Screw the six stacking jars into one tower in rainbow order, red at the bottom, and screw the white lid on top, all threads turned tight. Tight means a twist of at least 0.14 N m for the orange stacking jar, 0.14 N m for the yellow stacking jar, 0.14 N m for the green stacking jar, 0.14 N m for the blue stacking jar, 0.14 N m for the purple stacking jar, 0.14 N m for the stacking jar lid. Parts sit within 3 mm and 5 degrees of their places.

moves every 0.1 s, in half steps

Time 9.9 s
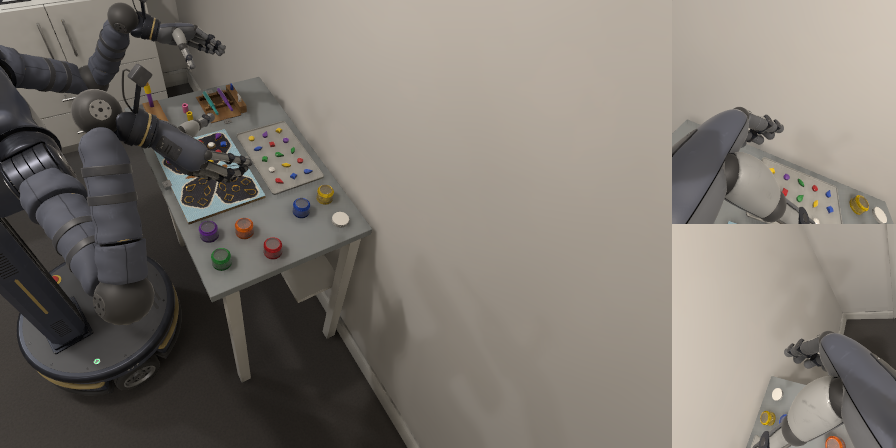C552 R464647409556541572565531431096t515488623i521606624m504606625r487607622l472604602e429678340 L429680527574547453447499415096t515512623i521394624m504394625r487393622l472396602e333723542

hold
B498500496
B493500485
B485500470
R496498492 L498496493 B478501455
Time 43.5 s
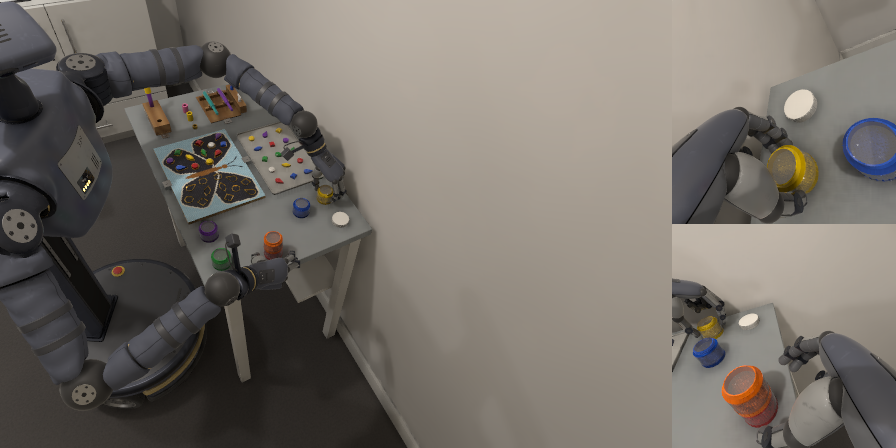C552 R487740406495564576600500506072t515503624i524590625m506591625r490540566l479539559e404730317 L520747470500600500416500554046t515485625i524423626m506425626r490459566l479461559e434681525

Li500506500
R500500503t500504500i500496500m500496500 L500496500t500489499i500504499m500505499r500500499
R499504507t500505500i500495500m500495500 L500482500500498500500t502472495i499510498m500513497r500500497l500500498
R500510513t500505500i500495500m500495500 L498462499500492500500t504458487i498518495m499519494l501500497
R499516520t500505500i500495500m500495500 L495446493500470500500t504458485i497521494m499520492r500500497
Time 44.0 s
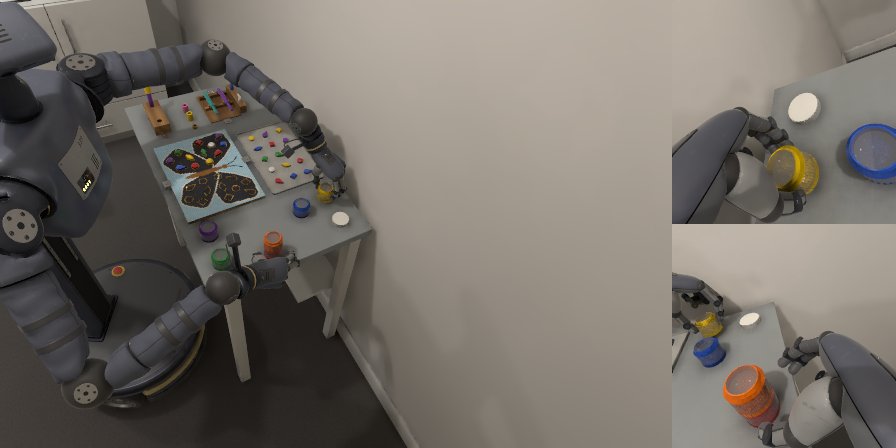C552 R487741407495564576600500506063t515508624i524586625m506586625r490540566l479539559e405731318 L520743470500600500415500552042t515483624i524425626m506426625r490459564l479461558e434679526

R498520524t500505500i500495500m500495500 L490438487502450501500t504457485i497523494m499522492r500500497l501499497
R497522526i500495500m500495500 L487434481502438501500t504458485
R498520524t500504500i500495500m500495500 L481436469500428500500r500500497l500499498
R499518523t500504500i500495500m500495500 L475440458500420500500r500500497l500500498
R498516519t500504500i500495500m500495500 L465448445500412500500e536460434
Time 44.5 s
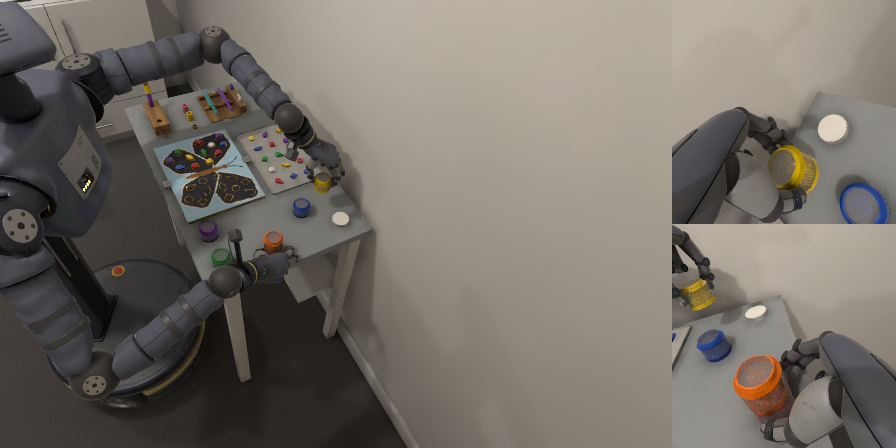C552 R487746414495564576600500506050t515513624i524578625m506579625r490540566l479539559e405734324 L515726463500600500400500496041t516483625i524426626m505427625r490459560l479460554e437668522

R498512512t500499500i500495500m500495500 L458458432500404500500r500499497l500499498e545464408
R501506506i500499500m500495500 L451472421500400500500e550478383
Rm500495500 L448484416500398503500e544492371
Rt500499500i500501500m500495500 L445496416500398503500r499499499l500499499e537500357
Rt500504500i500498500m500499500 L443504415500398503500e523488350
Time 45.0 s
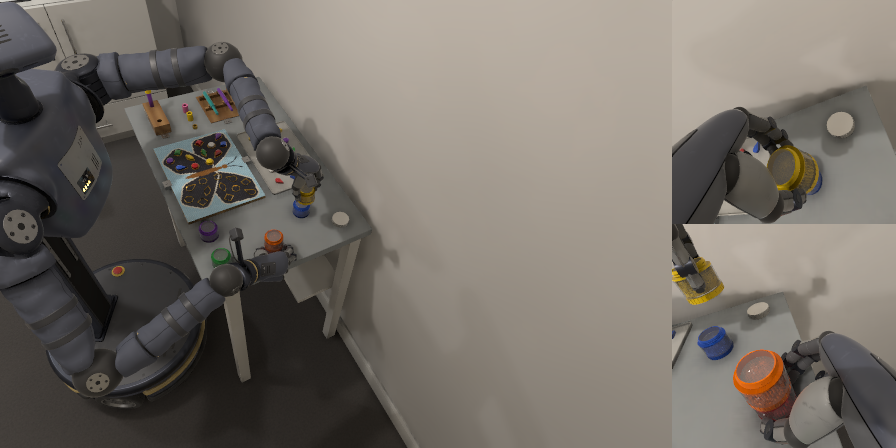C552 R487748416495564576600500506047t515512624i524576626m506572626r490540566l479539559e405735325 L503719443501600499443500418041t516483625i524426626m505427625r490458557l478459552e448662492

Rt501521497i499490498m500492497r500500498l500500499 L443506415500398503500e509494354
Rt503537491i498482496m500486494r500500497l500500497 L445504416500398503500e497506363
Rt504543486i498479494m500480491 L447506423500414503500e487498380
R499500502m499481492r500500497l501501497 L452504429500436500500e481488404
R499500502t504543486i498477494m499478492r500500497 L465502445500462500500e481490432
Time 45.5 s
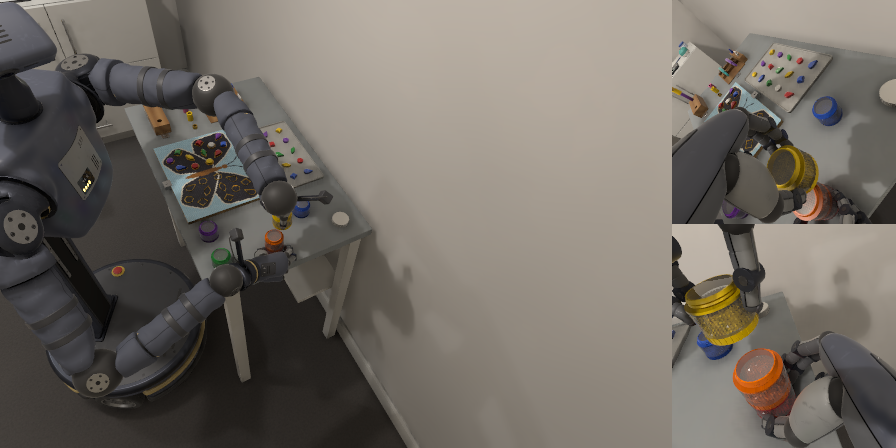C552 R487748415495564576600500506041t515516624i524573625m506571625r490540563l479539556e405735325 L489721422500600500521500402041t516483625i524426626m505427625r490458557l478458551e447661459

Rm499478491l501501498 L475502464499484502500e489496460
Rt504542485r500500497l500500498 L487500481t502459485r500499499
Lt501466490i498518496m501518495l500500499
Rt504543485r500501497l500500498 Lt501470491i498517496m501516495
L500500500
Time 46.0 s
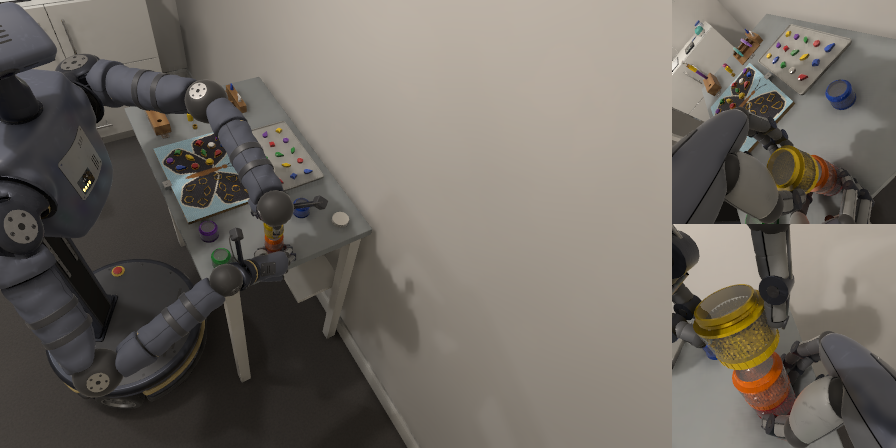C552 R487748416495564576600500506041t515516624i525573625m506571625r490540559l479540553e405736325 L485721417500600500528500404042t515483624i524425626m506426625r490457556l478458551e445660453

hold
R500502500r500501498l500501499 L501508506500500503500
L501520511499500507500
L501526511499500507500
Rr499501499l500501499 L501526506
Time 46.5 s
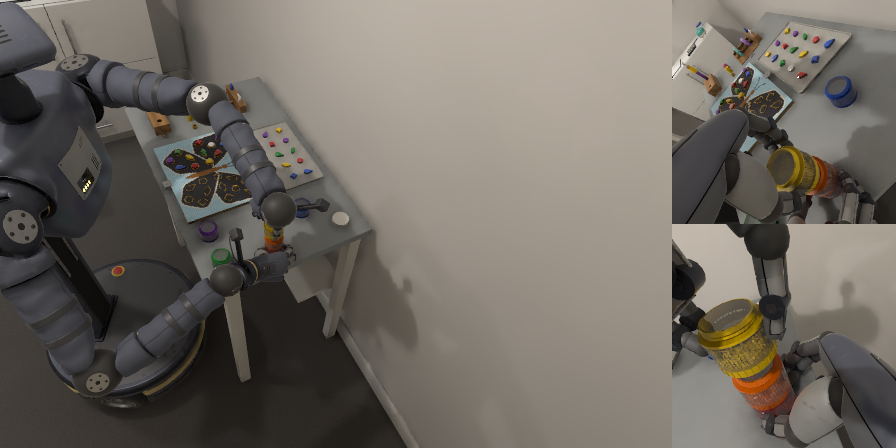C552 R487748416495564576600500506041t516516624i525573625m506571625r490542556l478541552e405736325 L485724418496600500528501404042t515483624i524426626m506426625r490457556l478458550e446663454

L502522501
L500516500
L500510500e503516503
L500510500e502516504
R500502500500496500500 L499508502500516500500e504508514
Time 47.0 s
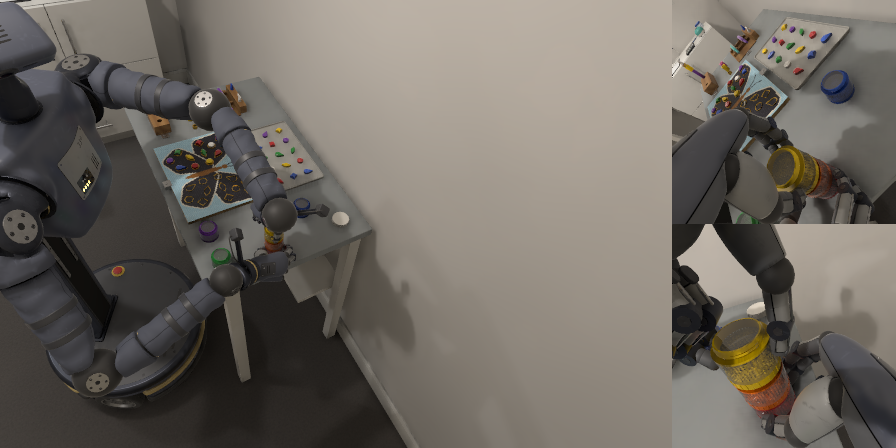C552 R487748416495564576600500506041t516516624i525573625m506571625r490542556l478542551e405736325 L486728419496600500528501404042t515483624i524426626m506426625r490457556l478458550e446667454

R502502501500488500500 L500506500500542500500t502468491m500517494e508510528
R503502503500480500500 L500506500499572502500t503464489i498519495m500519493e514516546
R506502502500472500500 L501506498499598502500t504460486i498521494m499521492e515512564
R506502502500468500500 L503506500500612500500t504457485i498522494m499522492e512500577
R506502505500466500500 L503504500500616500500
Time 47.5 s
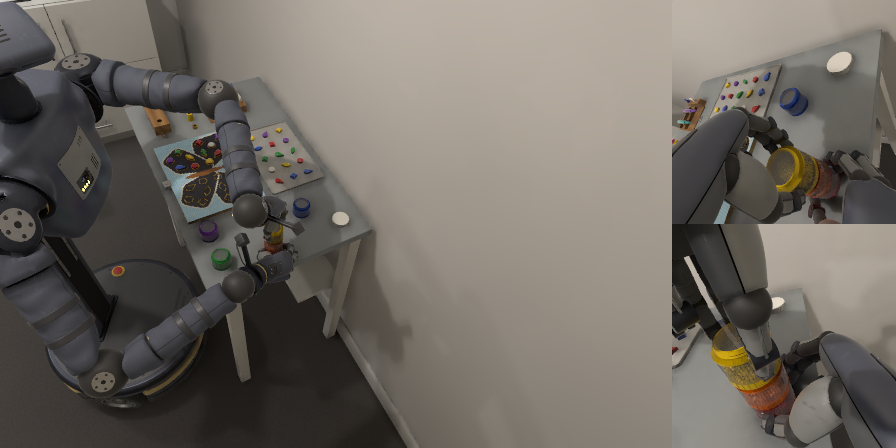C552 R487748416480564574597500526041t516516624i525573625m506571625r490542556l478542551e411731324 L486729419496600502459501409041t515483624i524426625m505427625r490457556l478458550e449668468

R506502505500466500500 L501504498500616500500
R503502505500468500500 L500506500500616500500
R503502505500468500500 L499506502500616500500
R505502507500466500500 L500506503500618500500
R505502507500466500500 L502506501500618500500
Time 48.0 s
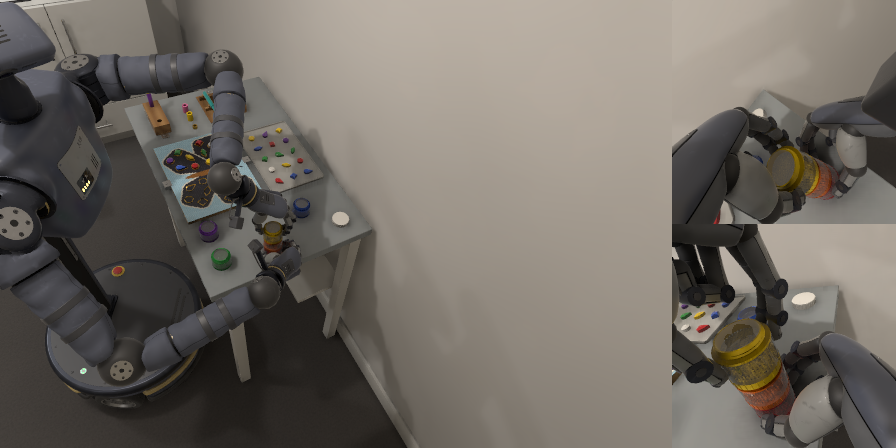C552 R487748416461564566586500551041t516516624i525573625m506571625r490542556l478542551e420727329 L486729418500600504402501481041t514483624i524427625m506427625r490457556l478458550e448664493

R503502505499466502500 L499506502500616500500e476504592
R502502507499470502500 L499506502500604500500
R502502504500476500500 L500506503498590499500
R500502503500478500500 L502506501497582500500
R502502504500478500500 L502506501500576500500
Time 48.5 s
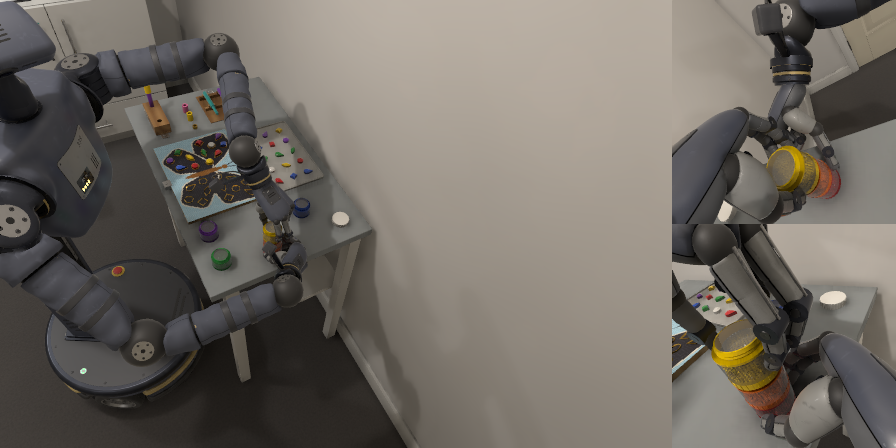C552 R488748417444564552568500573041t516516624i525573625m506571625r490542556l478542551e428723338 L485729418504600502433501574041t515483624i524427625m506427625r490457556l478458550e443665510

R502502504500480500500 L503506503500572500500
R502500504500480500500 L503506503500570500500
R500502503500478500500 L503504503500574500500
R500502503500478500500 L503506503500580500500e507594479
R502502504500476500500 L503506503499584502500e509612458
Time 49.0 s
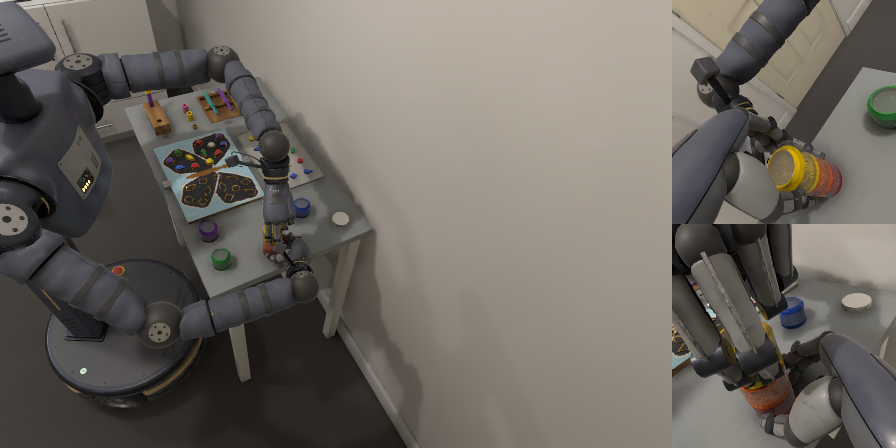C552 R488748417435564541553500585041t517516624i524573626m506571625r490542556l478542551e435718346 L486729418505600500495500600041t516483624i524427625m506427625r490457556l478458550e444677509

R500502503499478502500 L502506504499574502500e510580446
R500502503500484500500 L502506504499558502500
R499502502500490500500 L500506503500536500500
hold
Rt501542485m499479492r500501500
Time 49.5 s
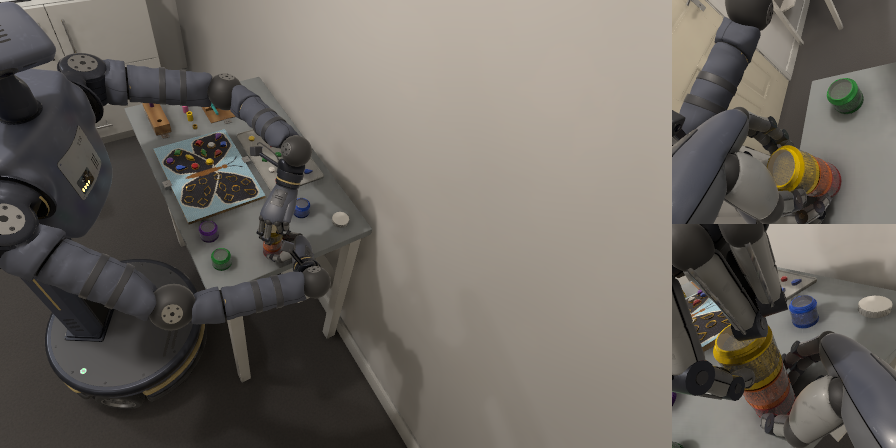C552 R488748418430564532541500591041t517516624i524573626m506571625r490542556l478542551e440714353 L485729418504600497538502592041t516483624i524426625m506427625r490457556l478458550e446688500

hold
Lt503461488i497520495m500519493
R498502499 L503504503502500501500t501481497i498509499m500509498
L502502501505498504500t500501500i500499500m500500501
L502502501505496504500t500502500i500499500m500499500
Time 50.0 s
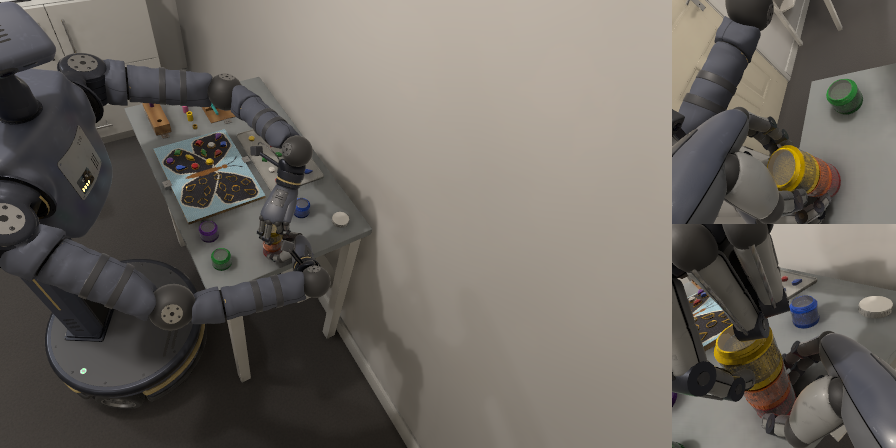C552 R488748418430564532541500591041t515517624i524573626m505571625r490543556l478542551e440714353 L485729418503600498538501593043t516484625i524425626m506426625r490457556l478458550e446687499

L502500501503494505500t500503500i500498500m500498500
R498502499500508500500 L502498501502482504500t500503500i500497500m500497500
R500502497500516500500 L500498500502464501500t499508500i500491500m500491500r500501502l500501501
R499502494500524500500 L500500500502442501500t499506499i500490499m500489499r500502506l501502505e486488548
R498502493498532499500e465530442 L500500500500424500500t499503500i499494500m500494500r500501504l501502504
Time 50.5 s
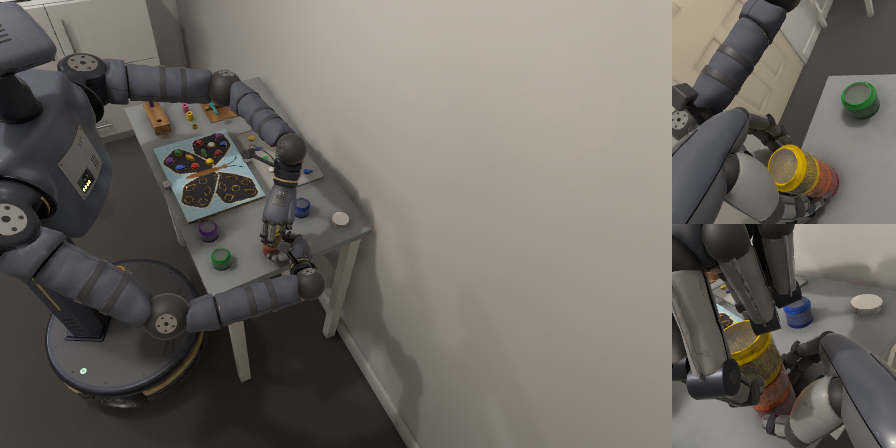C552 R488748417432564537548500588041t515517624i524573626m505571625r490543556l478542551e436717348 L485729418500600500518500598057t516490625i524418626m506419626r490458557l478459551e444686504

R498502493500536500500 L500500500500416500500i499500500r500503504l501501506
R497502495500534500500 L498498499500416500500r500502504e487478538
R497502495500534500500 L497500500500416500500t500499500l500500504e491492524
R498502496500534500500 L500500500500416500500
R497502495500534500500 L500500500499414502500r500500502
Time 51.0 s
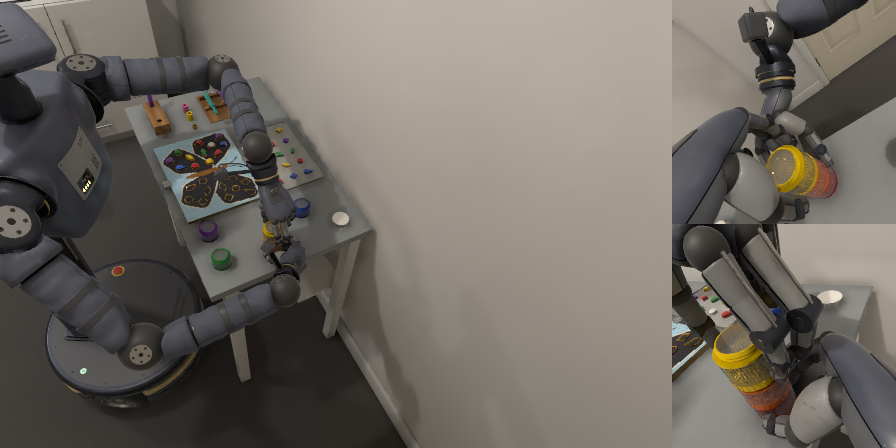C552 R487748417447565555572501569040t515517624i525573626m505571625r490543556l478542551e426724334 L485729418500600501445499583061t515491624i524415626m506415626r490461564l478461558e442682512

R497502495501536498500 L501500498498412499500r500499501
R497502495501540498500 L501500498500402500500r500499501
R494504495502542501500 L502500501500392500500r500499501
R494504495502544501500 L502500501500386500500e526502415
R493504496500546500500 L502500501500384500500
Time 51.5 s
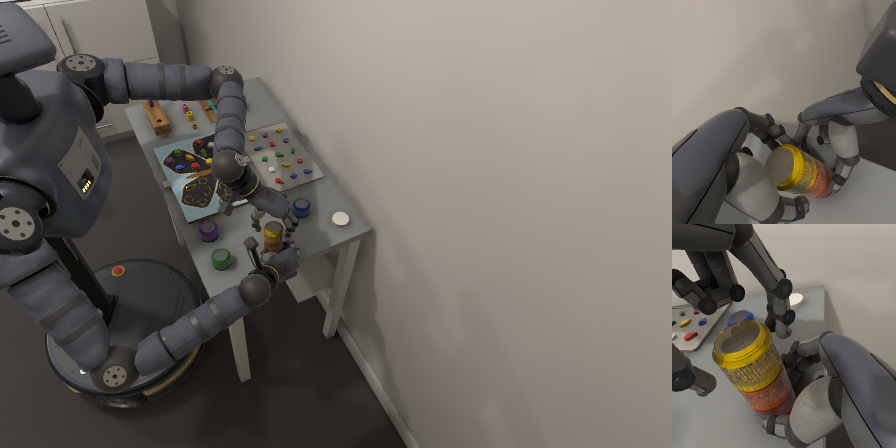C552 R487748416472564571593501537040t515517624i525573626m505571625r490543556l478542551e415728324 L485729418500600499400500498060t515491624i523416626m506415626r490460566l478460559e447682499

R491504498500546500500 L500500500502384501500e521476393
R491504498501546498500 L498502499503384503500e516438389
R490502500501546498500e469522503 L502500501503384503500e507420391
R492502501500546500500e456548526 L502498501502382501500e499456401
R493502502501544498500t504542485 L502496501500384500500e493484408
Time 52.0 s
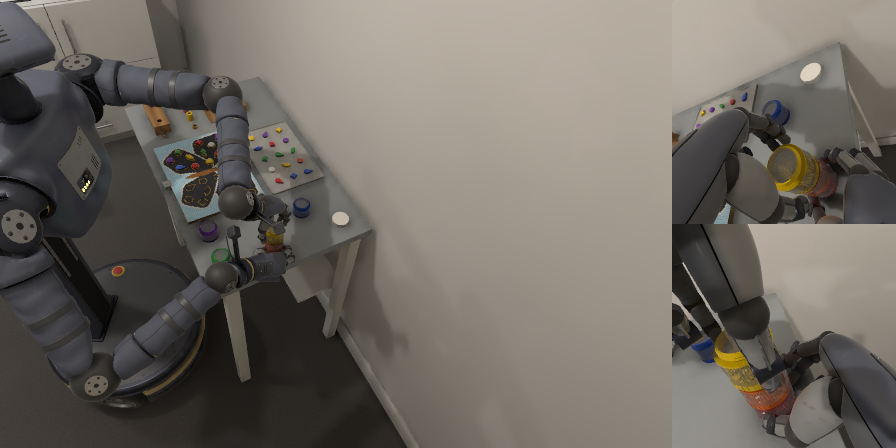C552 R486748415503565576600500496040t515517624i525573626m505571625r490543556l478542551e404735324 L485729418500600499455500411060t515491624i523416626m506415626r490460566l478460559e450671472

R493502502501546498500i496476492 L499500502502386501500e488482415
R494502501500538500500 L499500502500406500500e488474433
R496502502500528500500 L500498500500434500500e487480459
R499502502501516498500 L502500501500464500500
R500502500 L503500500500486500500
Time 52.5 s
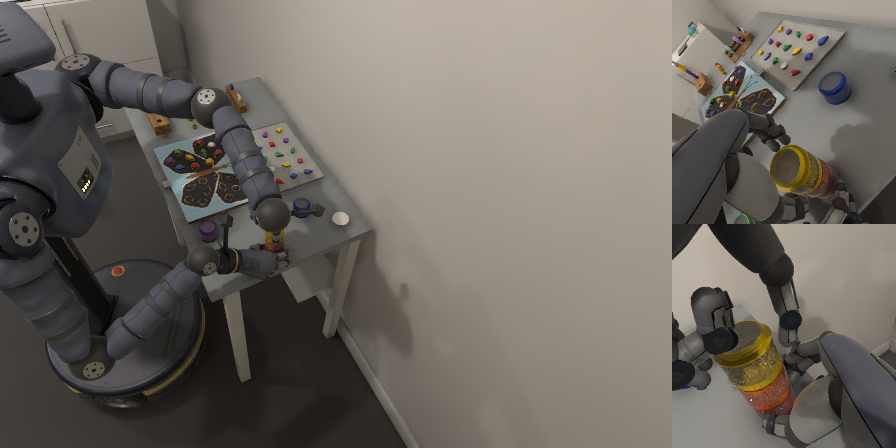C552 R486748415524565572595500468040t515517624i524573626m505571625r490543556l478542551e395746336 L485729418500600500525500403060t515491624i523416626m506415626r490460566l478460559e447667457

R500502500500502500500
hold
hold
R501502498 L504500501500502500500t500498500i500501500m500502500
L507500501t500495500i500504500m500505500
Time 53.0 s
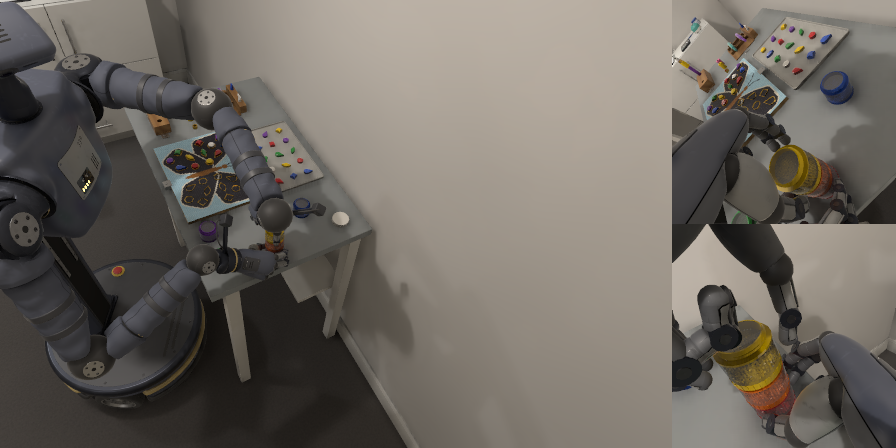C552 R486748415525565572594500467040t515517624i524573625m505571625r490543556l478542551e395746336 L485729419500600500528500404060t515490624i523416626m506416626r490460566l478460559e447668456

L506500499i500504500m500505500
L503500500500498500500t500495500i500505500m500505500
L501500498500500500500t500496500i500505500m500506500
Lt500496500i500505500m501506500
Lt500496500i500505500m501506500
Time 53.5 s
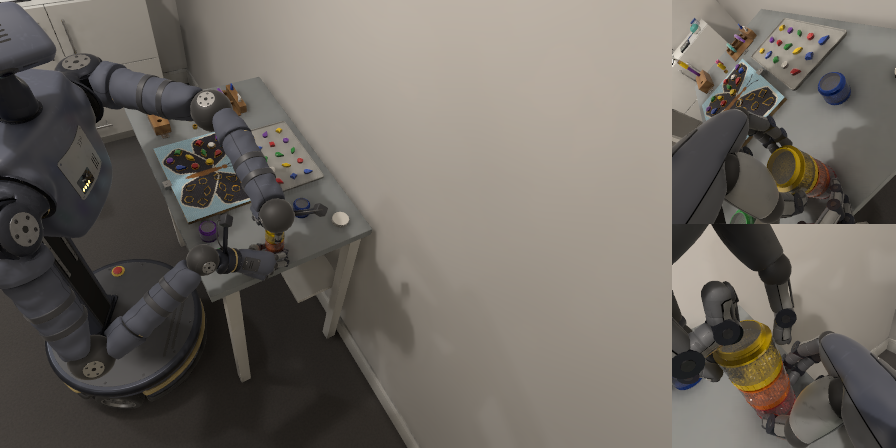C552 R486748415525565572594500467040t515517624i524573625m505571625r490543556l478542551e395746336 L486729418500600500528500404046t515485624i523423626m506424626r490460566l478460559e447668455

Lt500501500i500506500m500500499
Lt500492499i500504499m500505498
L502502501500504500500t501475495i499511498m499512496r500500497l501500498
R502502501500494500500 L502502501500524500500t503460488i498517496m499519494e503500518
R503502500500486500500 L500502500500550500500t504458485i498520495m499520493r500500497l501500497e508504535
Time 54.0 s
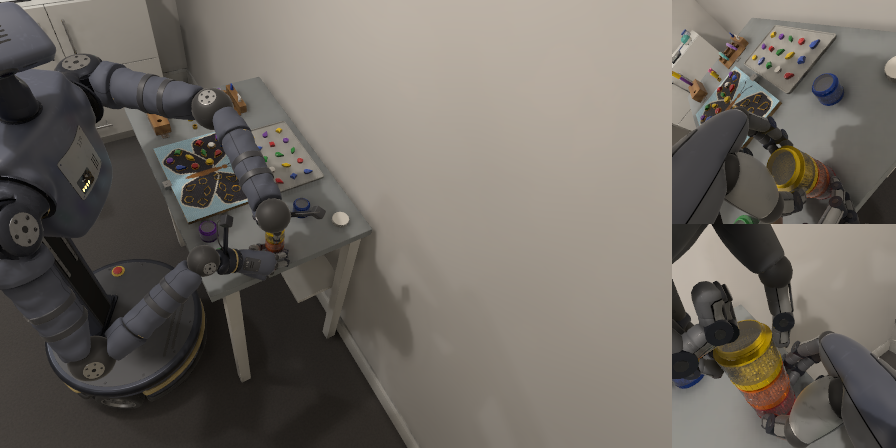C552 R486748415523565573595500470040t516517624i524573625m505571625r490543556l478542551e396745335 L486729418500600500515500401042t516482624i524425625m505426625r490460563l479460557e447668457

R506502499502476501500 L500504500500580500500t504458484i498522494m500522492r500500497e512510554
R506502499502470501500 L502504501500602500500t504458485l501500498e512500570
R506502502500468500500 L502504501500612500500r500500497l500500498
R506502502500468500500 L502504501500614500500r500500497l500500498
R506502502502466501500t502542485i497476493 L502504501500616500500
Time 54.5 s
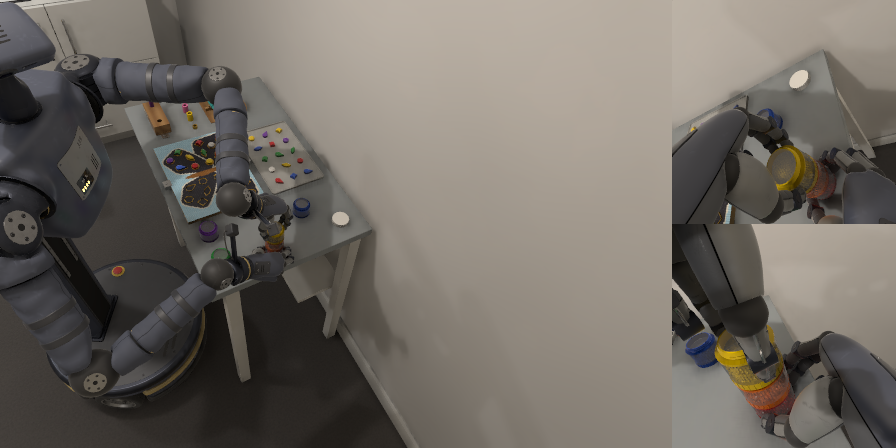C552 R486748415503565576600500497040t516517624i523573625m505570625r490543556l478542551e403737325 L486729418500600500427500431041t516482624i524426625m506426625r490460559l479460554e449666475

R506504502502466501500 L500504500500616500500r500499497l500499498
R506504502502466501500 L502504501500614500500
R506504502502466501500 L502506501500614500500
R506504502500468500500e534466494 L500506500500612500500r500499499l500499498
R505504504500470500500 L500504500500610500500
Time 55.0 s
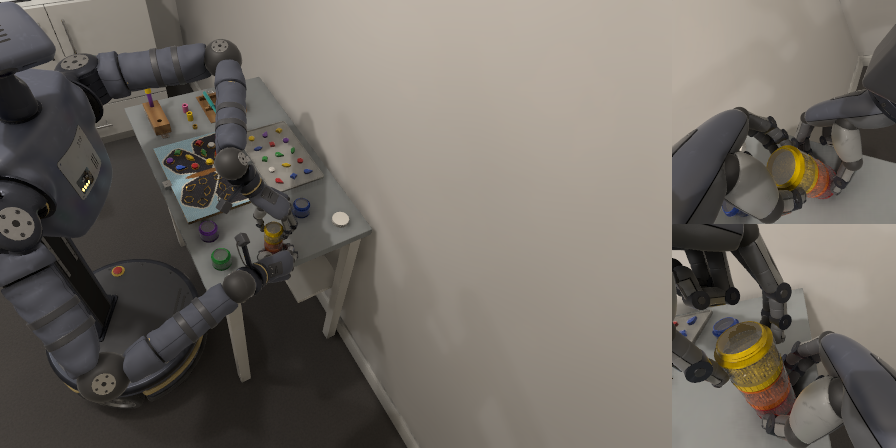C552 R487748415480565573596500526040t515516624i523573625m505570625r490543556l478542551e412727320 L486729418500600501405500530041t516482624i524426625m506426625r490459557l478459551e446664501

R505504504502472501500 L502504501499596502500
R505502504502476501500 L502504501497582500500m499521493r499499499e484504541
R505502504500478500500 L502504501497576500500
R505502504500478500500 L502504501500572500500
R503502503502480501500 L502504501500570500500
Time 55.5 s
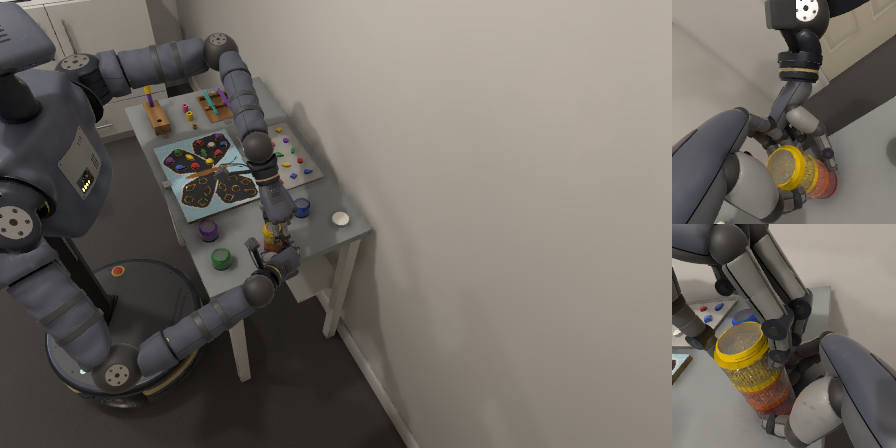C552 R487748416465565568588500547040t515517624i523573625m505570625r490543556l478542551e418725324 L485729418500600501451500587041t516482624i524426625m505426625r490458556l478458551e442666511

R503502503502480501500 L503504500499570502500e504556498
R503502503499478502500t501542485m501480492 L503504500500574500500e507584485
R505502504499476502500e527490524 L502504501500584500500e511602462
R503502505500476500500 L500504503502588501500e511586442
R502502504500478500500 L502504501500574503500
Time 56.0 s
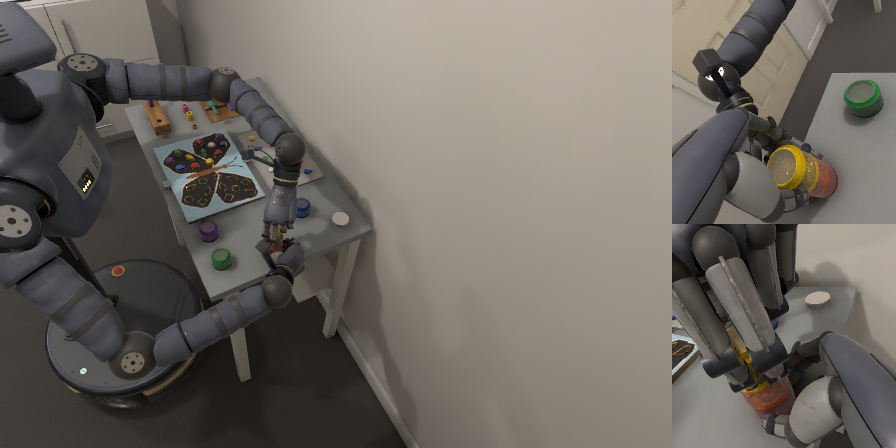C552 R488748417452565559578500563040t515516624i523573625m505571625r490543556l478542551e425723330 L486730418500600500521500598041t519482624i524425625m505427625r490458556l478458551e445686504

R499502502500484500500 L500504500499554502500t499458484m501520493r500499500
R500502500500490500500 L500504500500530500500
hold
hold
L499502502502496501500t497468490i498517496m500515495
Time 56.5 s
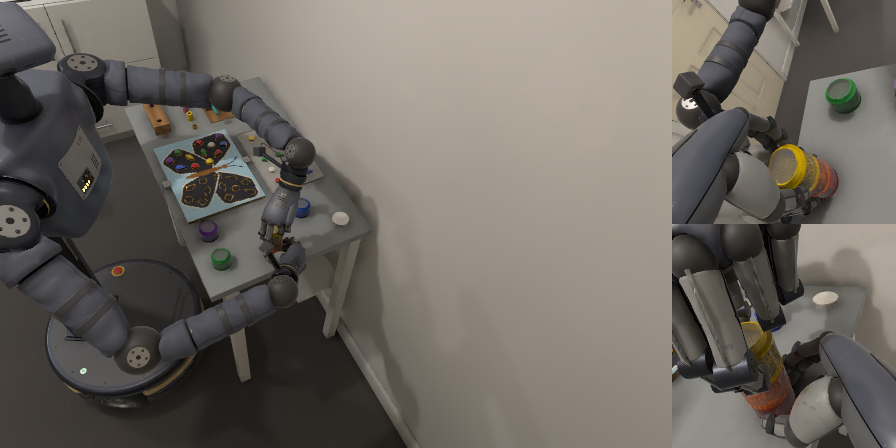C552 R488748417449565557574500567040t515517624i523573625m505571625r490543556l478542551e427722333 L486730418500600499538500592041t520482624i524425625m506427625r490457556l478458551e446687497

L499502502502490501500t498489498i499506499m500505499
L502502501500488500500t500501500i500499500m500499500
L502498501500488500500t501502500i500498500m500498500
L502482501500488500500t501503500i500497500m500498500
R500502500500502500500 L499466502502484501500t501504500i500497500m500497500
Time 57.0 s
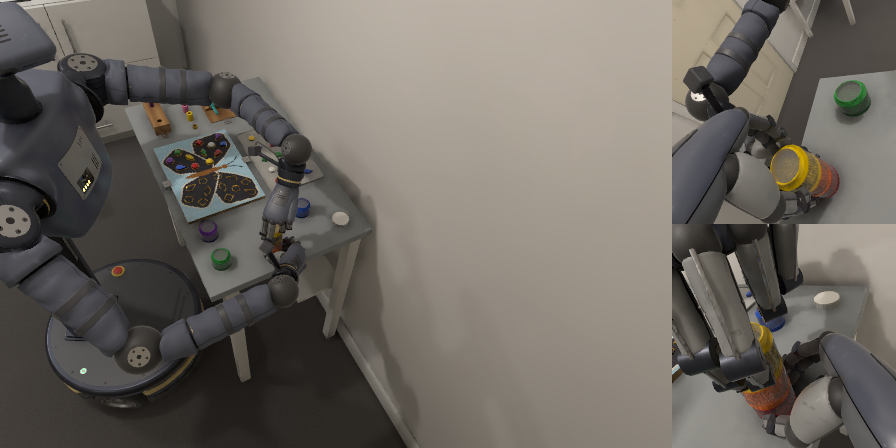C552 R488748417448564556574500568040t515517624i523573625m506571625r490543556l478542551e427722333 L486727418500600500527500596048t520485624i524421625m505423626r490457556l478458551e446687500

R498502499500512500500 L494452501502456501500t498510500i500489500m500489500r500502503l500501504
R497502495500522500500 L486446501503426503500t497512500i500486500m501486500r500503504l500501503
R494504495500532500500 L472458503503414503500t496509500i500491500r500502506l501502506e482454560
R494504495500540500500 L459476503503416503500l500500503e480452556
R494504495500542500500 L454490499500420503500t498501500m500499500l500500503e485464537
